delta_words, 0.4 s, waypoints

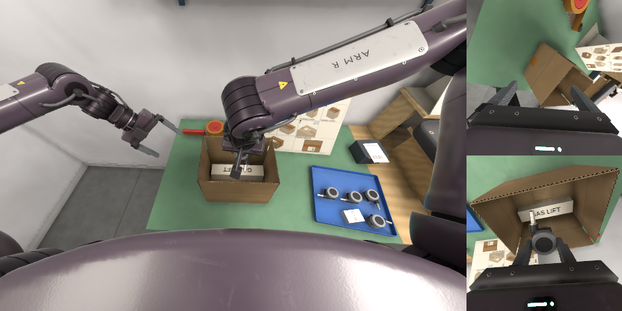R 30 434 293, 3 93 36, -99 -3 14, 49. L -239 447 337, 58 82 -2, 72 -50 48, 110. Base. Head 0 57. Camera 1491, 0 84 54, 100 0 0

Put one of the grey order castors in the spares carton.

R left 87 down 51 tipnear 7 ccw 6 tipright 1 close 10 L right 0 tipaway 0 B500500500
